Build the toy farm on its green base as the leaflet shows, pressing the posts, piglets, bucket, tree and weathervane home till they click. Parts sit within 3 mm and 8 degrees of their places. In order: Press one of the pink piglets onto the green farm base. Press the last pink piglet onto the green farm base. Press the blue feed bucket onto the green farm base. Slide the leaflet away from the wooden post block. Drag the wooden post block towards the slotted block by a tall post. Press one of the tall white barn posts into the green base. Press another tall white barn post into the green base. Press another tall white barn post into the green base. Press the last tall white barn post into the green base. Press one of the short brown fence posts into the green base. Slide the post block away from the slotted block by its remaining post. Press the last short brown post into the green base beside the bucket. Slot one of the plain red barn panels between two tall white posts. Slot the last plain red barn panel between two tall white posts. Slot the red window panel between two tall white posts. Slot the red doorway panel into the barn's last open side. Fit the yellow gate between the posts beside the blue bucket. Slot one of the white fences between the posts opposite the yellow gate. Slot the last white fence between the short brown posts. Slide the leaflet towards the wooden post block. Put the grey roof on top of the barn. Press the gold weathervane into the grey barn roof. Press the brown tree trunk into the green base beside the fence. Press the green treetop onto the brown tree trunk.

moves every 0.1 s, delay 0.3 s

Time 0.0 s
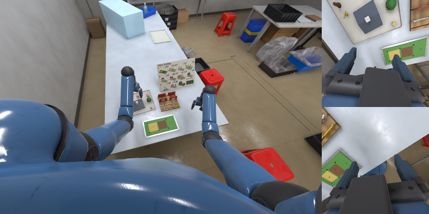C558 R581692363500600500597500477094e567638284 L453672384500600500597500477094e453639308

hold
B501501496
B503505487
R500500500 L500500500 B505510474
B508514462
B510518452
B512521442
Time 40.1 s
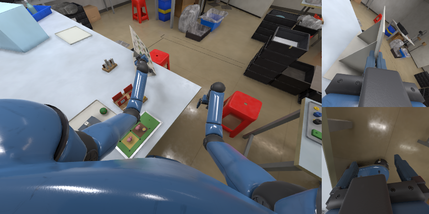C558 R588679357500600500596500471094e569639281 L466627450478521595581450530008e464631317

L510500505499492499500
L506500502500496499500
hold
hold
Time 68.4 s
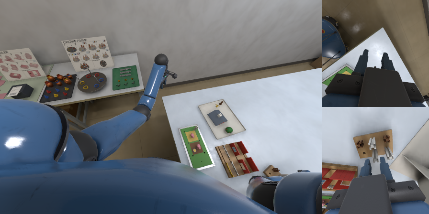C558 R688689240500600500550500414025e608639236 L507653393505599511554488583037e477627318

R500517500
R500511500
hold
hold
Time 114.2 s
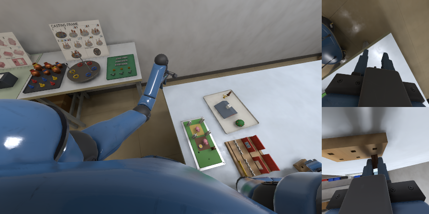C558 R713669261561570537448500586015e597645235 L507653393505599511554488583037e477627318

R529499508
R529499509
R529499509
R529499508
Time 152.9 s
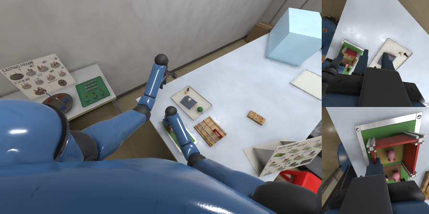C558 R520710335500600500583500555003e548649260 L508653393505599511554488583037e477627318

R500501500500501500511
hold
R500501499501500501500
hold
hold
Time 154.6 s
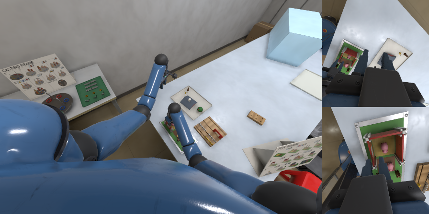C558 R525696334499600501584500555020e550650259 L508653393505599511554488583037e478627318

R560500490500501500500
R559503490
R559505490
R559506490
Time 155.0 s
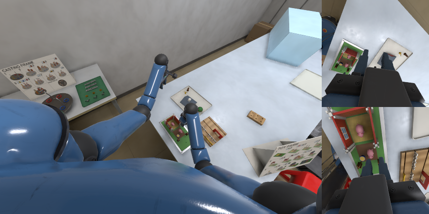C558 R550694330499600500584500555020e556652252 L507653393505599511554488583037e477627318

R559507490
R559509490499501499500
R559510490
R559511491
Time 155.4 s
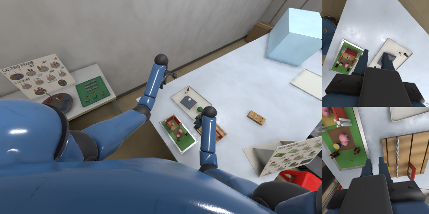C558 R576696325499600501584501554020e561652248 L508653393505599511554488583037e477627318

R558511491
R554510491
R541508493
R527505496
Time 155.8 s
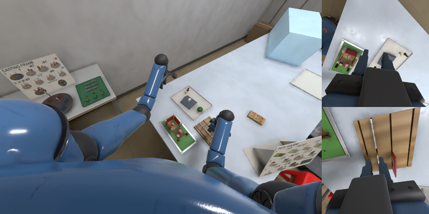C558 R605701320499600500584501554020e568651251 L508653393505599511554488583037e477627318

R513503498500501499500
R504501499
hold
hold
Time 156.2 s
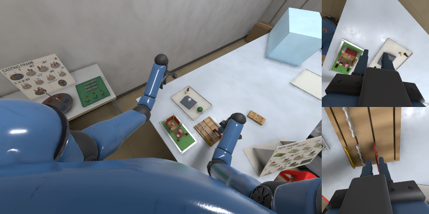C558 R617704318499600500585501553020e572650253 L507653393505599511554488583037e477627318

R500507500
R500515500
R500518500
R500516500
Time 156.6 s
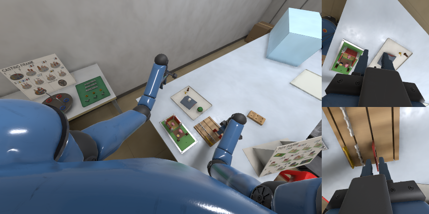C558 R618705318500600500585500553020e572650253 L508653393505599511554488583037e477627318

R500509500
hold
R500500500
R500500500500499499480
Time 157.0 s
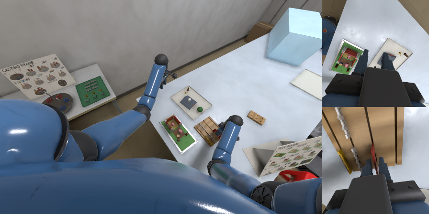C558 R618712318500600500585501553020e572650253 L507653393505599511554488583037e477627318

hold
R500499499500500500500
hold
R500500500
hold
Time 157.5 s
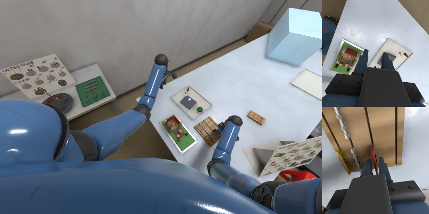C558 R618712318500600500584500554020e572650253 L508653393505599511554488583037e477627318

hold
hold
R500491500
R498482500501501500500
R491474501500505500500
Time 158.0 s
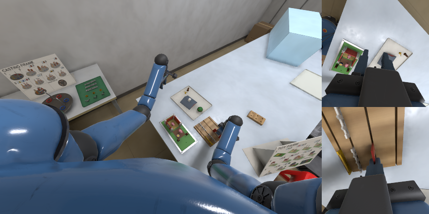C558 R618712318500600500585500553003e572650253 L508653393505599511554488583037e477627318

R481470502500510500500
R467472505500517500500
R453477507500525501500
R446483509500529501500
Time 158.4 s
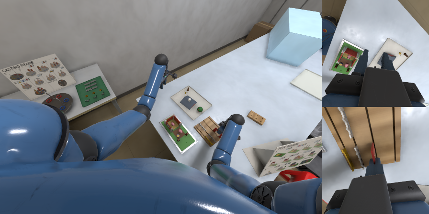C558 R616705318500600500586500550003e571651252 L507653393505599511554488583037e477627318

R444488509500530501500
R444491509500530501500
R443493508500530501500
R443494509500531501500
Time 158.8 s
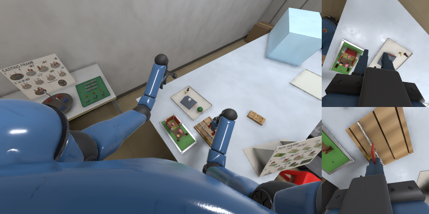C558 R598694322501600500598499518003e565652250 L508653393505599511554488583037e477627318

R443495509500531501500
R442497510500531501500
R443498510500531501500
R445501509500530501500
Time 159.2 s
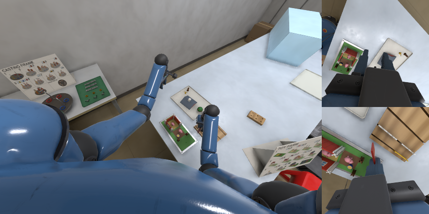C558 R573690326501600500596499472003e560652249 L508653393505599511554488583037e477627318

R448504508500528501500
R460505506501521501500
R475504504501513501500
R488502502500507501500
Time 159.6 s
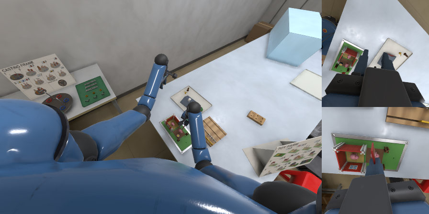C558 R548690330501600500573499431003e556651253 L508653393505599511554488584037e477627318

hold
hold
hold
R499504500
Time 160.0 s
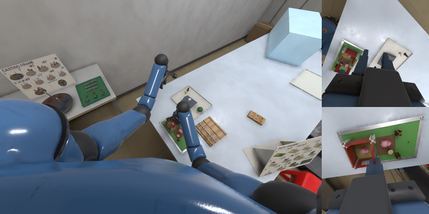C558 R536691332500600500555500417003e553651256 L508653393505599511554488583037e477627318

R499509499
R499513499
R500515500
R500520500
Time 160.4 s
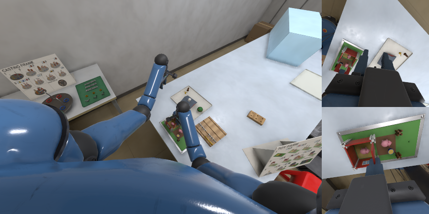C558 R535692332500600500555500417003e553651256 L507653393505599511554488583037e477627318

R500524500
R500525500
R500523500
R500517500
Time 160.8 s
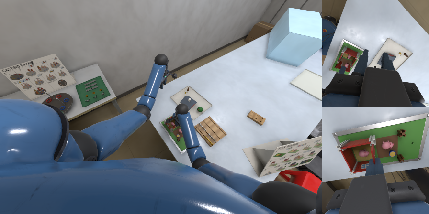C558 R535700332500600500555500417003e553651255 L508653393505599511554488583037e477627318

R500510500
R500504500
hold
hold
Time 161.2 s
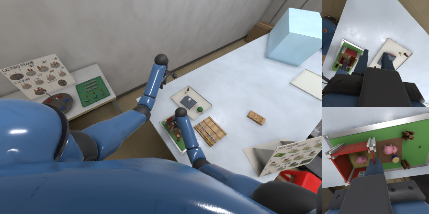C558 R535710332500600500555500417003e553651254 L508653393505599511554488583037e477627318

hold
R500500500
hold
hold
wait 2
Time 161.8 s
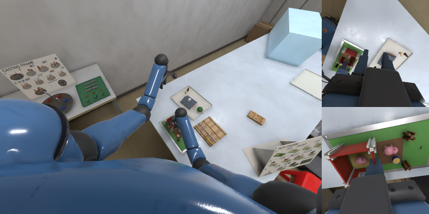C558 R535710332500600500555500417003e553651254 L508653393505599511554488583037e477627318

hold
hold
hold
R500500500500500500511
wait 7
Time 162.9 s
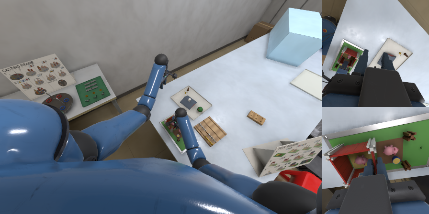C558 R535710332500600500555500417014e553651254 L508653393505599511554488583037e477627318

R500491500
R501482499500500500504
R504471498500498500500
R511464495500493500500
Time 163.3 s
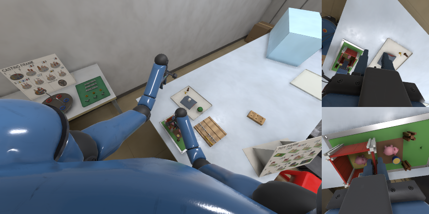C558 R535710332500600500555500417014e553651254 L508653393505599511554488583037e477627318

R528474489500480500500
R544489482500468500500
R552501478500464499500
R554509477500463499500
